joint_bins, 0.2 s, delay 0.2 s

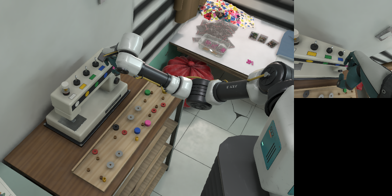R joints 30 29 91 -1 -96 46, 514 -490 252, 1 0 -100, 57 -82 1, 19, tips 16 23 107, 17 71 107, 6 43 74, -10 40 66, -22 39 59. Torso joints 390. Base. Camera 439 494 1207, -5 -66 -75, -100 0 7

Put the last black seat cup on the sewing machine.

127 106 111 96 123 165 52 128 128 128 128 128 128 128 128 128 128 128 128 128 128 128 128 128 128 128
